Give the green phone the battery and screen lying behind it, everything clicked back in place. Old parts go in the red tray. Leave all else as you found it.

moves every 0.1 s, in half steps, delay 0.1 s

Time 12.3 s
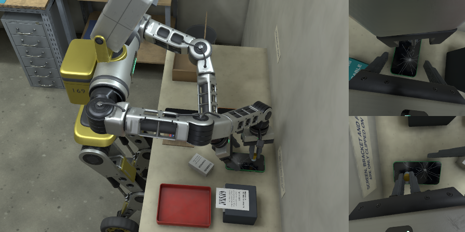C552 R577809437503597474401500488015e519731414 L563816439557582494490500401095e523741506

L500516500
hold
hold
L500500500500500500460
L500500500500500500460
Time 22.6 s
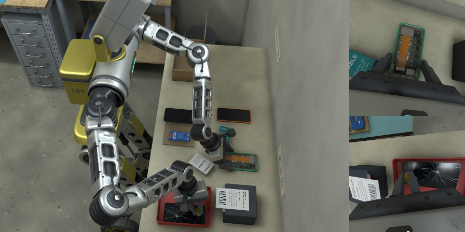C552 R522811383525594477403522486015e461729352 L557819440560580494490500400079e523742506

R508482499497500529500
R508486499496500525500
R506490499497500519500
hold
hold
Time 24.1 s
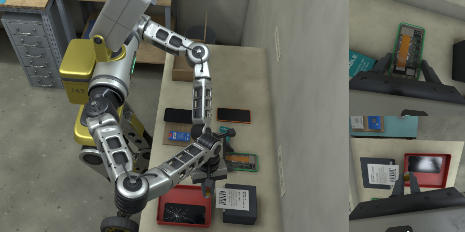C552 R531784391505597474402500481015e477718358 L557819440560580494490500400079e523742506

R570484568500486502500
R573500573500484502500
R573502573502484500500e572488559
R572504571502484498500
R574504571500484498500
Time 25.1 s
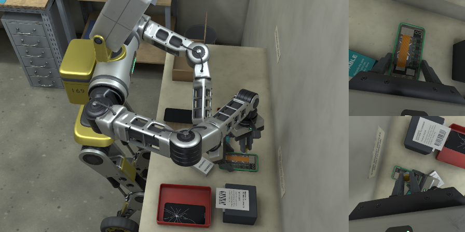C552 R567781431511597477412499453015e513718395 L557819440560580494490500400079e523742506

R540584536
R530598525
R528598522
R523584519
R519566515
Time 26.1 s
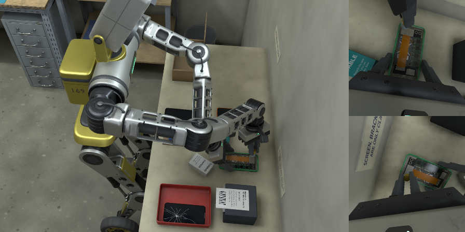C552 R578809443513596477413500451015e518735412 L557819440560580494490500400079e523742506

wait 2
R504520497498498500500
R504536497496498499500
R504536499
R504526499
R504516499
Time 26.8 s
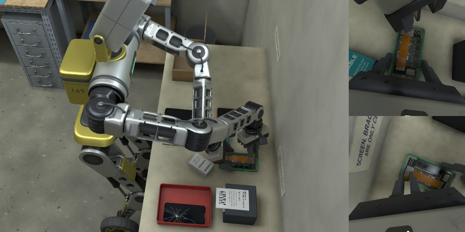C552 R578814442514596475413500451015e518737413 L557819440560580494490500400079e523742506

R502512498502500500500
R502506498506500499500
R504500497510500498500
R504492497508500499500
R504486499
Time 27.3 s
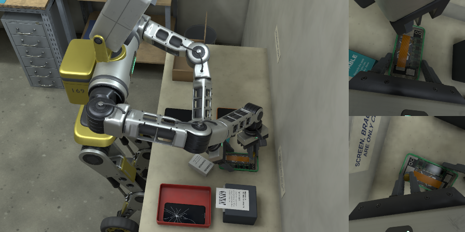C552 R578815442515597479413503450015e518737411 L557819440560580494490500400079e523742506

R502482500496500503500
R502478500490500504500
R504486499492500503500
hold
hold
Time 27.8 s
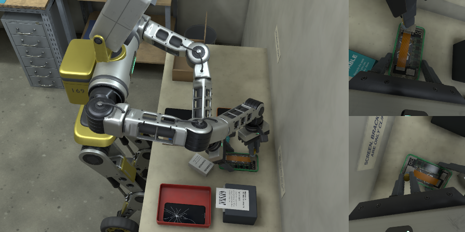C552 R578809443514596476413500450015e518734412 L557819440560580494490500400079e523742506

hold
hold
R503510528
R501514559502500502500
R502520575503500504500
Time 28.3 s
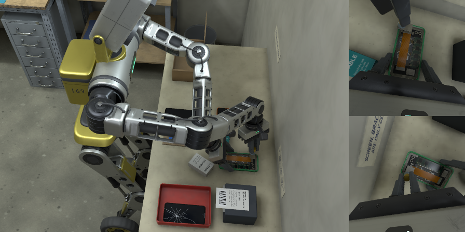C552 R578810449514596476413500450015e519736417 L557819439560580494490500400079e523742506

R501526571
R501534544
R504540513502500500500
R506540499
R504534497502500500500
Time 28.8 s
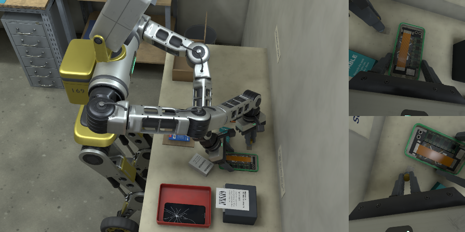C552 R578817459513596477413500451015e518741429 L557819439560580494490500400079e523742506

R501534496505500493500
R499534494512500484500
R499534494517500477500
R497534492518500475500
R497534494517500477500
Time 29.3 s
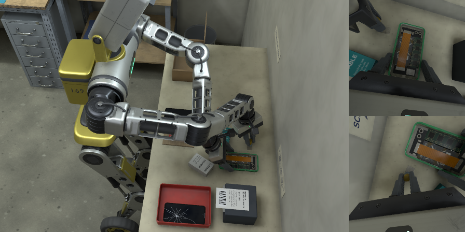C552 R578816459530594486415520452015e518738416 L557819439560580494490500400079e523743506

R497534494513500482500e494500462
R497534494509500492500
R497532496
R497516496
R498498498499500506500
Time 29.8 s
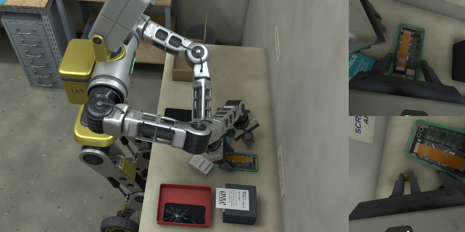C552 R577816459539592492417531453015e518736410 L557819439560580494490500400079e523742506

R500490498494500513500
R506486499491500520500
R507492503486500525500
R506496501484500527500
R506498501486500527500
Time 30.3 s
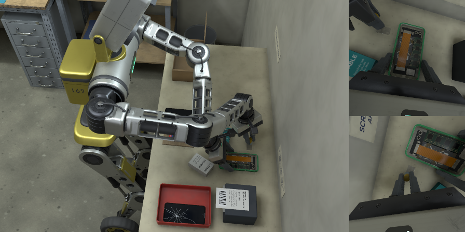C552 R577813459522596482413510451015e519736420 L557819439560580494490500400079e523742506

R506498497491502520500
R498498478496510511500
R493496455499522504500
R492494437500532500500
R489494433500536500500
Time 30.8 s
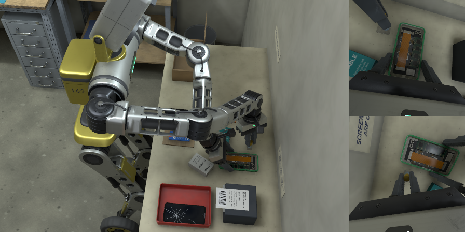C552 R576811451509597476407500464015e519736420 L557819439560580494490500400079e523742506

R488496437500534502500
R492496449500526502500
R497498470500514500500
hold
hold
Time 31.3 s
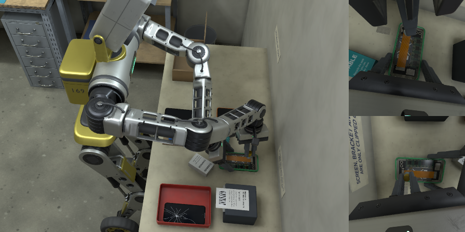C552 R573810440504597475401500484015e518734411 L557819439560580494490500400079e523742506

hold
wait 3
R502522500496500501500
R502538500494500501500
R504536499
R504528499
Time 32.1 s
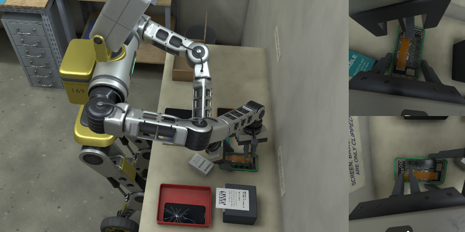C552 R573814440504596472401499483015e518737414 L557819439560580494490500400079e523742506

R502516500
hold
R502506500
R502498500
R502492500
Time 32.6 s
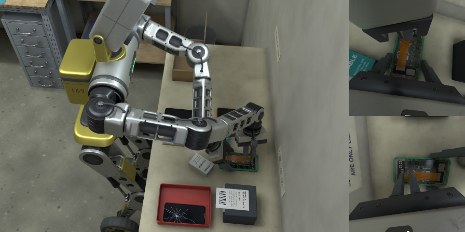C552 R573815440504596472401500483015e518737414 L558819439560580494490500400079e523742506

R504486499
R504480499
R504480497
R502488498
hold
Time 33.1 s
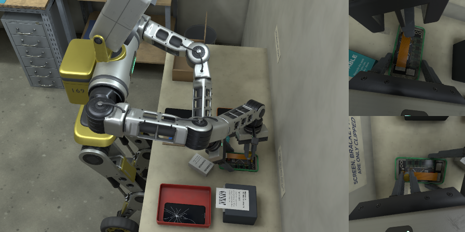C552 R574811440504596472401500483015e518735413 L558819439560580494490500400079e523742506

R504502499
hold
hold
hold
R532502497 L498524502501500504500
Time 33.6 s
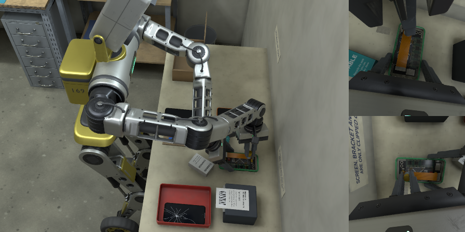C552 R574810440504596472401500483015e518734413 L558819439560580494490500400079e523742506

R560492492 L500514502500500500500
R552460494 L500506500
R528426496 L500502500500500502517
R503414483 L500500500
R484426466 L498496502
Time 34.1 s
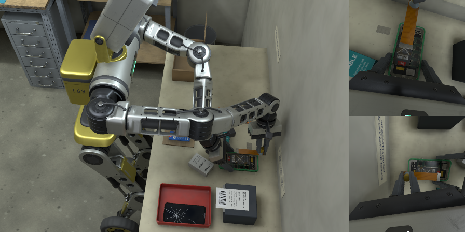C552 R583799439504596472401499483015e519733421 L557819440560580494490500400094e523742506

R464458443502500500500 L489474506
R449492425504500501500 L480450515
R449518423 L485444545500500502500
R459540436 L494450578501500506500
R478570465 L503456595501498508500
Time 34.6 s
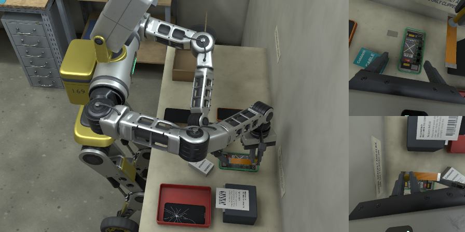C552 R573793422505596474401500483015e514724397 L554809447559581494490500401096e526735513

R492592489 L506462598501498506500
R500592498500500500500 L508464600501500506500
R500578500 L508462600501500508500
R500558500 L514462599501500508500
R500538500502500498500 L522462596501500508500
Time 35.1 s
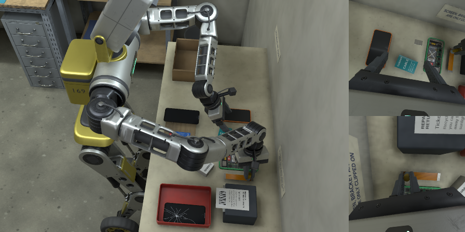C552 R571816419504597474401499483015e513736396 L556796476553585494490500401096e529720545

R500518500502500489500 L530462594503498508500
R496514499503500481500 L539462589503498508500
R495514497506500473500 L546464586501500506500
R493512497507500468500e476490453 L550462585501500506500
R493514497505500471500e477492461 L552462583501500508500
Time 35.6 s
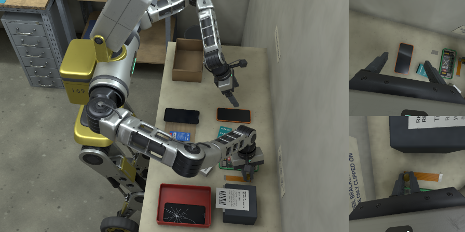C552 R570817419523595477403520483015e509734388 L566785501548588496490500400096e521713569

R494514499504500477500 L551464579501500508500
R496514499504500489500 L544468570501500506500
R496512499 L536476557
R498502498501500504500 L521486531500498502500
R498490500499500508500
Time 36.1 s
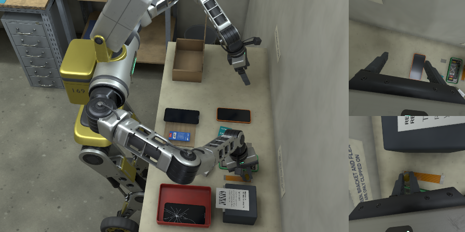C552 R570816419534592479406531484015e507733384 L576778518544590496490500400096e514711579

R500486500497502517500
R504486499496502525500
R504492501497500529500
R504494501496500527500
R502496502496500523500
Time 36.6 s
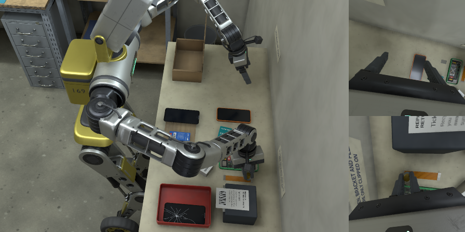C552 R571814419512596476402509484015e511732391 L576778518543590496491500400096e514711579

R501496506497498517500
R494490525498488511500
R488484549499478504500
R483486570500468500500
R481494580500464500500 L500500502
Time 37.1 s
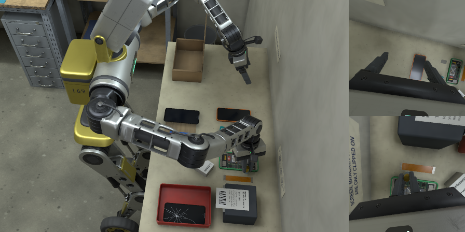C552 R569811426507597475404500472015e514732396 L576778518543590496491500400096e514711579

R484500574500468500500
R485502557500474500500
R491502532502486500500
R498500511
R500500500500500500500
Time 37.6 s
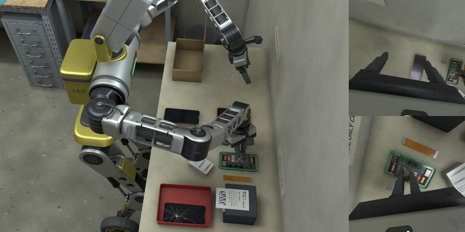C552 R565811441513597478413500451015e516731402 L576778518543590496491500400096e514711579

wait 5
R498498502
hold
R498498500
hold
hold
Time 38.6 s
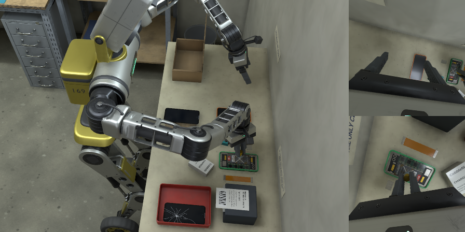C552 R565810441513597477413500451015e516731401 L576778518543590496491500400096e514711579

R500516500
R498532500
R498534500
R500524500
R500512500
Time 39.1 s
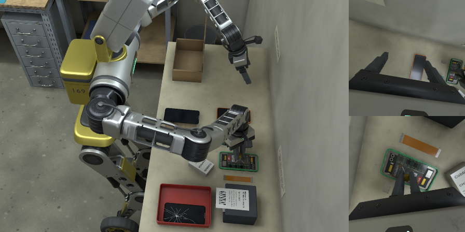C552 R565816441513597477413500451015e516734402 L576778518543590496491500400096e514711579

R500508498
R500498498
R500486498
R500472500
R500468500
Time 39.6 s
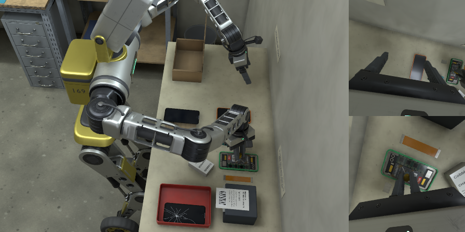C552 R565814441513597477413500451015e516733402 L577778518543590496491500400096e514711579

R500480500
hold
hold
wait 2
R479486485
R454472469500498500500e481468448
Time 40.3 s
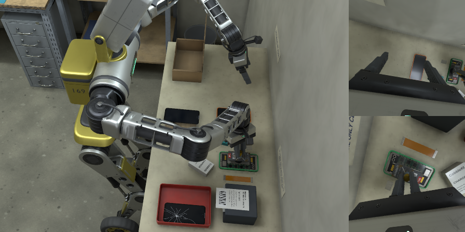C552 R564810441512597477413500451015e515730399 L576778518543590496491500400096e514711579

R436468454e469462432
R425476447 Le500496498
R418488442500500502500
R417494440
R415500441500498502500
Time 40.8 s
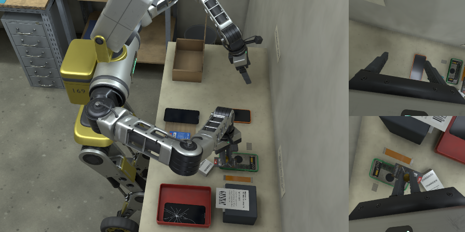C552 R545804427513597478414500450015e504722379 L576778518543590496491500400096e514711579

R416500443
R415502441
R415502441
R418502442500498500500
R420504444
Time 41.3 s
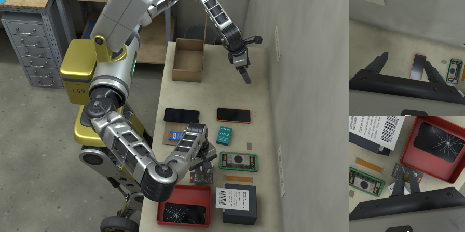C552 R524804412513597479414500449015e488722364 L576778518543590496491500400096e514711579

R429506451e407524454
R445508462
R470506478
R491502493
hold
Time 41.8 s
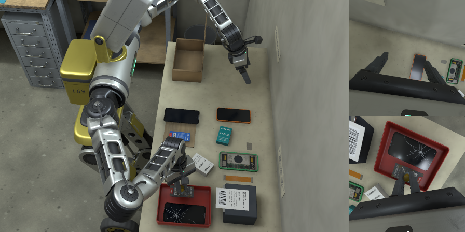C552 R507806400514597479415501448015e467727353 L576778518543590496491500400096e514711579

hold
hold
R500526500
R498552500e515526506 Le500498500
R498554500e515528508
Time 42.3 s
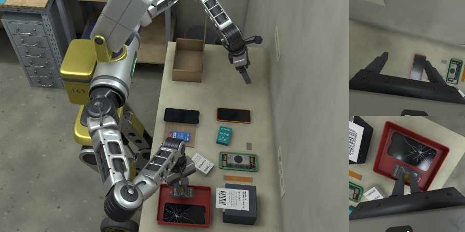C552 R507808400513597478414500448015e468727354 L576778518543590496491500400096e514711579

R500540500e509522505
R500520500505500493500e485510494
R498512498512500484500e458506489
R495512497516500475500
R495512497520500472500
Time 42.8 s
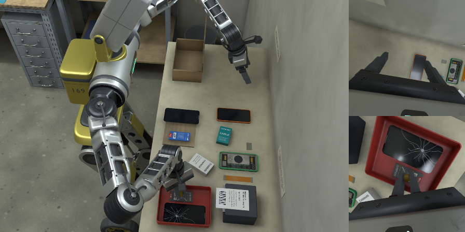C552 R507815400522596483415510448015e461732352 L576778518543590496491500400096e514710579

R495510497519500477500
R495510497513500482500
R496512499507502491500
R498510498
R498496498501500504500
